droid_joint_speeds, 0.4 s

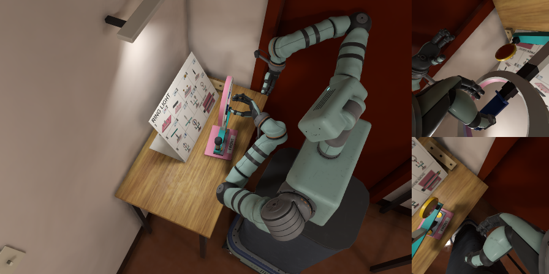R joints 112 102 -104 134 142 -86 165, 323 -250 311, -3 76 -65, -12 -65 -75, 48, tips 12 9 104, 20 69 106, 6 70 105. L joints 48 -1 -67 118 -7 -106 3, 396 -111 337, 95 30 -2, -30 95 -1, 44, tips 12 -11 105, 20 -68 106, 5 -67 105. Torso joints 278. Base. Camera 121 570 1364, 25 -42 -87, -86 -52 1

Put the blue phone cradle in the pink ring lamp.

[0.00, -0.01, 0.00, -0.01, 0.00, 0.00, 0.00, 0.40, 0.000, 0.000, 0.000, 0.000, 0.000, 0.000, 0.000, 0.000, 0.000, -0.05, -0.03, -0.29, 0.39, 0.14, -0.63, 0.20, 0.44, 0.000, 0.000, 0.000, 0.000, 0.000, 0.000, 0.000, 0.000, 0.000, 0.000, 0.000, 0.000, 0.000]
